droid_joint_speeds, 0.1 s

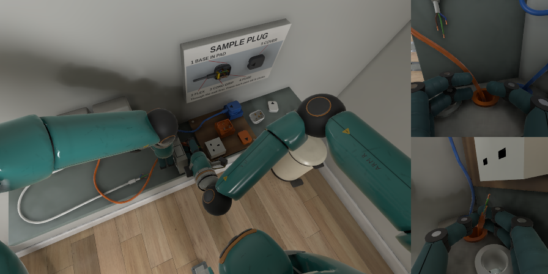R joints 90 22 -106 109 12 -94 -51, 497 14 40, 91 2 -42, -42 7 -91, 0, tips 0 -7 145, 12 6 145, -12 11 147. L joints 113 41 -116 99 -90 53 78, 501 101 46, 24 6 -97, 97 -4 24, 17, tips 0 18 130, 12 -17 130, -12 -16 131. Torso joints 482. Base. Camera 212 94 633, 43 -21 -88, -35 -93 5

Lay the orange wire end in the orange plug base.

[0.00, 0.00, 0.00, -0.01, -0.01, 0.01, 0.00, 1.00, 0.000, 0.000, 0.000, 0.000, 0.000, 0.000, 0.000, 0.000, 0.000, 0.25, 0.23, 0.07, 0.35, 0.11, 0.16, 0.06, 0.87, 0.000, 0.000, 0.000, 0.000, 0.000, 0.000, 0.000, 0.000, 0.000, 0.000, 0.000, 0.000, 0.00]
